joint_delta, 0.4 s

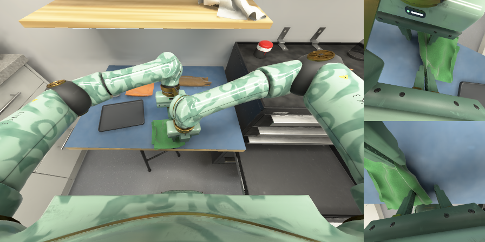R joints 95 14 -108 114 97 -84 120, 366 3 835, 6 8 -100, 15 -99 -7, 49. L joints 81 15 -82 82 133 -123 -61, 444 42 861, -36 0 -93, -15 99 6, 5. Torso joints 281. Base. Head 0 58. Camera 158 0 1301, 53 0 -85, 0 -100 0

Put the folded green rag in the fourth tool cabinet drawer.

R498500499499497501499499 L507511500511523496503502 B500500500
